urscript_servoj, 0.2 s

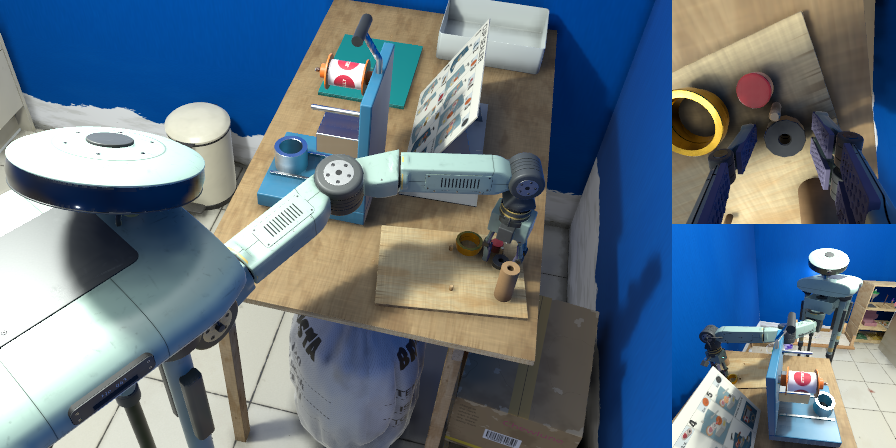R joints -4 103 97 54 75 92 -65, 836 -266 32, 0 0 -100, 26 -97 0, 52. Torso joints 617. Base. Camera -166 -694 1196, 51 47 -72, 69 -72 2
servoj([-0.0632, 1.8027, 1.6903, 0.9453, 1.3150, 1.6119, -1.1334])
rq_move(144)
set_torso([0.617])
set_base([0.000, 0.000, 0.0000])

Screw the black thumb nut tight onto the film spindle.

rq_move(193)
